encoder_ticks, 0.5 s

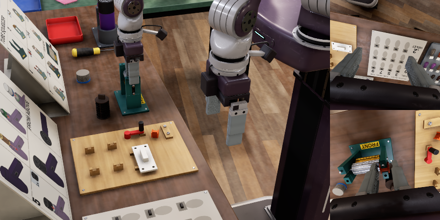R joints -10 43 24 97 -1 16 11, 436 -127 110, 0 0 -100, 0 100 0, 30. L joints 26 14 25 112 0 30 -26, 356 331 250, 0 0 -100, 0 100 0, 94. Torso joints 872. Base. Camera 664 966 767, -23 -79 -57, -96 29 0
1940,2539,2318,3146,2036,2235,2170,30,2343,2203,2334,3319,2052,2385,1749,94,872,0,0,2048

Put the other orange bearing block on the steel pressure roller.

1936,2506,2312,3165,2041,2255,2163,30,2344,2203,2335,3319,2053,2385,1748,94,872,0,0,2048
